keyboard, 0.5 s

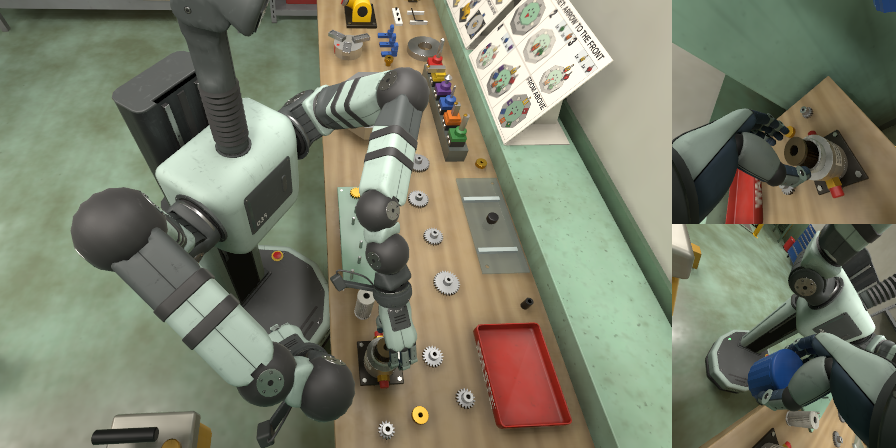R -59 664 173, 0 100 0, -55 0 84, 51, tips 13 6 104, 18 69 105, 3 70 105, -11 65 102. L 121 726 221, 0 100 0, -31 0 95, 53, tips 13 -7 104, 18 -72 105, 3 -73 105, -10 -73 102. Base. Camera 845, 3 83 56, 100 -4 0

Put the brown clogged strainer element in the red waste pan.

R> x15 L> f20 s1 x20 thumb 0 -8 0 index 0 9 0 middle 0 13 0 ring 0 12 0
